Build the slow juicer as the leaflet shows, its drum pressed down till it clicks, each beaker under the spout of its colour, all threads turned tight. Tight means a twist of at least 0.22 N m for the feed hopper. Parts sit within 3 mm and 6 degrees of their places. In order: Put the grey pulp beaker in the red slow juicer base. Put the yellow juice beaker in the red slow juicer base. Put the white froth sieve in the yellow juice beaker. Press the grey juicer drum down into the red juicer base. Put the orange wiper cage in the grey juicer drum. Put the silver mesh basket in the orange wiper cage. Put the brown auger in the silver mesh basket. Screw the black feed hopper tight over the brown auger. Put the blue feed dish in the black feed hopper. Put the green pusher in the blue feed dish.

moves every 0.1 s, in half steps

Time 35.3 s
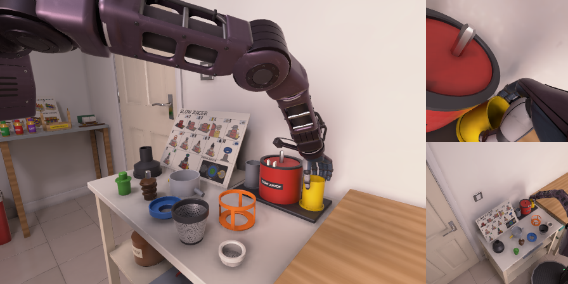C514 R572570403504600498569499573051t513509605i518572606m503573605r490569602l477568592e518489345

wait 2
Rt499520497m501490498r500498500
Rt500509499i500496500m500496499r500499500
Rt500499500i500501500m500501500r500501500
Rt500497500i500503500m500503500r500503500l500503500
Rt500496500i500505500m500504500r500505500l500504500
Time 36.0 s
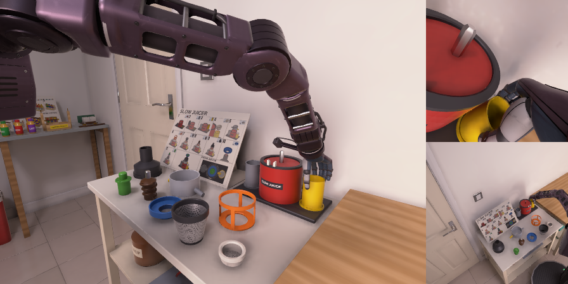C514 R572570403504600498569499573056t513507605i518574606m503575605r490571602l477570592e518488345

Rt500489500i500510500m500509500r500511500l500510498
Rt500491500i500507500m500506500
Ri500502499m501503500l501506498
Rt499499500r500502500l500503499
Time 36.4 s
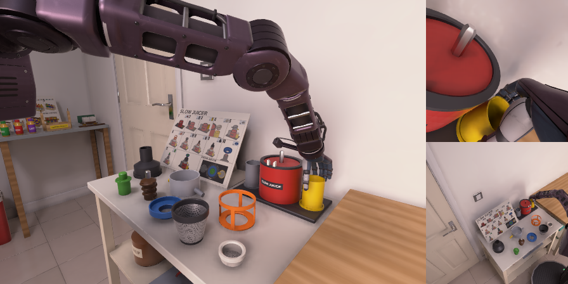C514 R572570403504600498569499573071t513497605i518581606m503582605r490581602l477578590e518488345

Ri500499500
hold
Rl500502499
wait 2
R496484500l500500501
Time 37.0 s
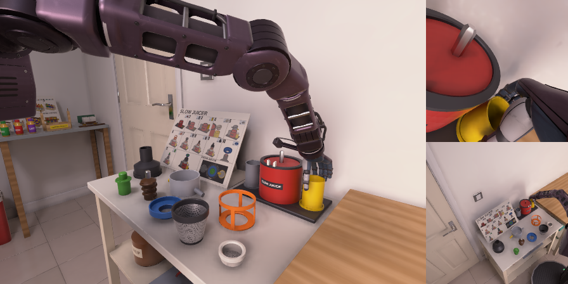C514 R572570403504600498569499573071t512498605i518580606m504581605r490581602l477582589e518488345

R496464500t500497500i500503500m500503500r500503500l500501500
R496450495500496500500l500502499
R493446492501488503500
R489454481501480503500
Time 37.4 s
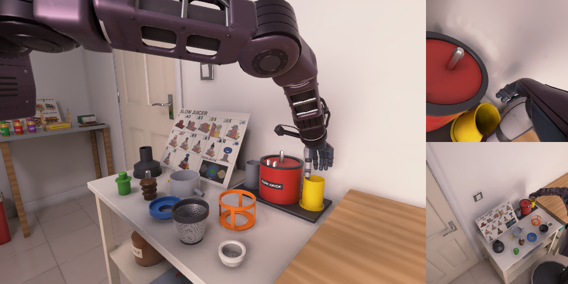C514 R571560402503600498564499577076t512495605i518584606m504584605r490584602l477582589e520483339

R483466467500472504500
R480478456500466504500
R475488451503462504500
R472494450503462504500
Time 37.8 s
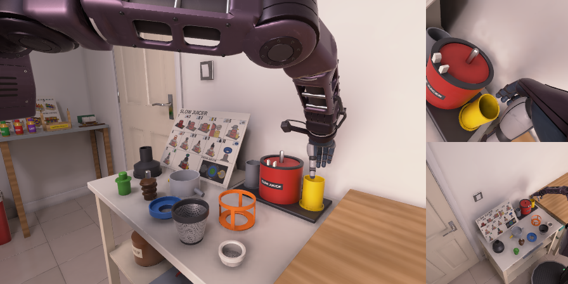C514 R568556394502600499546500589076t512495605i518584606m504584605r490584602l477582589e521481328

R472498450501464503500
R470502453499464502500
R467506454499464502500
R466506456500464500500
